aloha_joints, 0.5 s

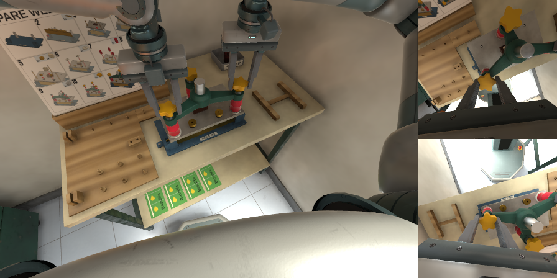R joints 99 43 -86 119 101 -96 -95, 516 -191 188, 0 0 -100, 16 99 0, 47. L joints 110 22 -97 120 106 -81 95, 456 31 187, 0 0 -100, -3 -100 0, 47. Torso joints 688. Base. Camera 123 -14 548, 51 -10 -85, -20 -98 0
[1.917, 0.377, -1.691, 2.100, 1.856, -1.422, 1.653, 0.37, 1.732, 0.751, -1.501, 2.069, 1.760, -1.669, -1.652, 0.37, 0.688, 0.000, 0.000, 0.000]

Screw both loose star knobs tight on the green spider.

[1.818, 0.387, -1.576, 2.104, 1.814, -1.529, 0.432, 0.29, 1.796, 0.753, -1.584, 2.079, 1.780, -1.610, -0.409, 0.29, 0.688, 0.000, 0.000, 0.000]
